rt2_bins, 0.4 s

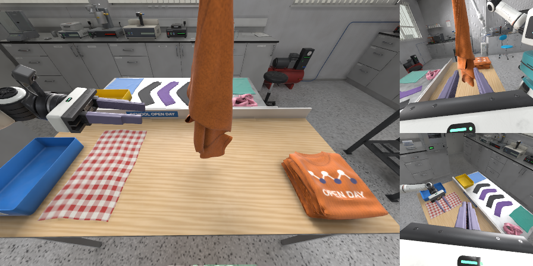R 471 -32 648, 48 61 -62, 76 -64 -4, 3. L 448 168 325, 13 -97 -19, -99 -13 0, 46. Base. Head 0 46. Camera 151 0 550, 70 0 -72, 0 -100 0

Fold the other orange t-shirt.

0 128 128 128 117 113 138 253 128 128 128 128 128 128 163 128 128 128 128 128
